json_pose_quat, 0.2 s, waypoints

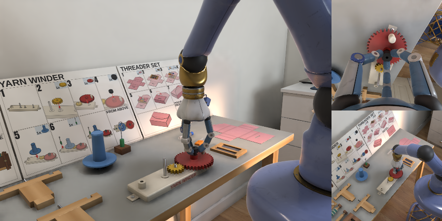R 406 -19 63, 0 -1 -100, -87 50 -1, 19, tips 0 -17 145, 16 9 146, -15 9 146. Base. Camera 80 646 378, 51 -82 -26, -85 -52 -3
{"arm": {"position": [0.406, -0.019, 0.063], "rotation": [0.002, 0.500, -0.866, 0.004], "gripper": 0.019, "thumb": [0.000, -0.017, 0.145], "index": [0.016, 0.009, 0.146], "middle": [-0.015, 0.009, 0.146]}, "base": [0.000, 0.000, 0.000]}

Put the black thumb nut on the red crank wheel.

{"arm": {"position": [0.407, -0.020, 0.067], "rotation": [0.002, 0.515, -0.857, 0.004], "gripper": 0.020, "thumb": [0.000, -0.018, 0.145], "index": [0.017, 0.009, 0.146], "middle": [-0.016, 0.009, 0.146]}}
